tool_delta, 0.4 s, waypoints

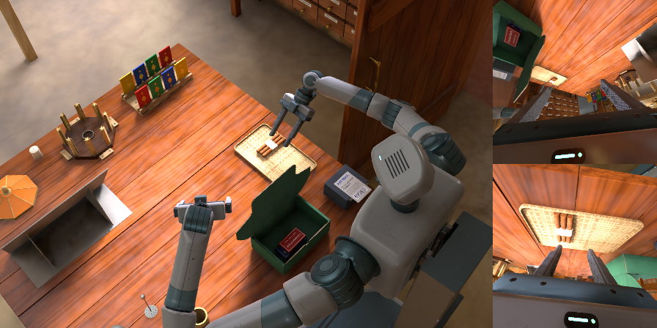R 28 1765 1303, -50 72 -49, 69 -1 -73, 64. L -209 1493 867, -4 76 64, -100 0 -6, 128. Base. Camera 1848, -5 83 56, 100 6 0

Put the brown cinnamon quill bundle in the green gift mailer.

R505465502501501500500 L500500500500500500500 B500500500
